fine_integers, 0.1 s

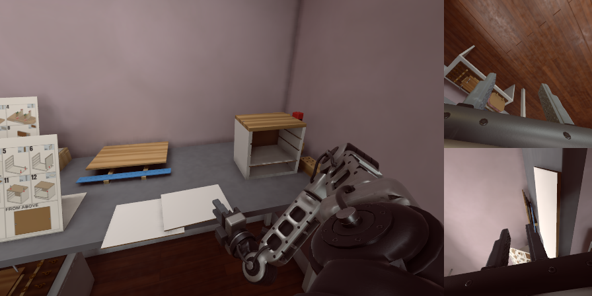R 385 -414 829, 91 -40 1, 1 -1 -100, 26. L 554 536 957, 17 -1 -99, -1 100 -1, 70. Base. Head -52 25. Camera 97 -72 1243, 56 -71 -43, -79 -62 0
38463,-41366,82950,-9775,14957,-15194,2618,55363,53586,95704,-144,29748,-134,6976,0,0,0,-9052,4425

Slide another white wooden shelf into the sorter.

38385,-41428,82950,-9778,14959,-15186,2618,55488,53427,95704,-137,29763,-113,6976,-1,0,184,-9047,4425
